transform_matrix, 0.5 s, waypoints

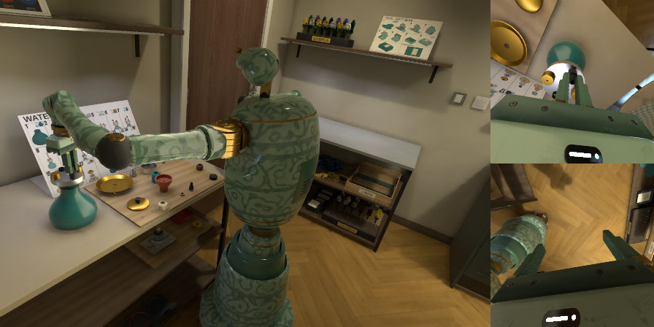R 192 -568 175, 0 0 -100, 0 -100 0, 110. L 488 511 222, -1 1 -100, -34 94 1, 12. Base. Camera -384 918 716, 44 -78 -44, -83 -54 13
right matrix: 1.000 0.000 -0.001 0.192 0.000 -1.000 0.000 -0.568 -0.001 0.000 -1.000 0.175; gripper: 0.110
left matrix: -0.940 -0.341 -0.013 0.488 -0.341 0.940 0.010 0.511 0.009 0.014 -1.000 0.222; gripper: 0.012
base: 0.000 0.000 0.000

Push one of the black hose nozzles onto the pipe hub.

right matrix: 1.000 0.000 -0.001 0.192 0.000 -1.000 0.000 -0.569 -0.001 0.000 -1.000 0.175
left matrix: -0.940 -0.341 -0.016 0.487 -0.341 0.940 0.003 0.510 0.014 0.009 -1.000 0.223; gripper: 0.026
base: 0.000 -0.001 0.000
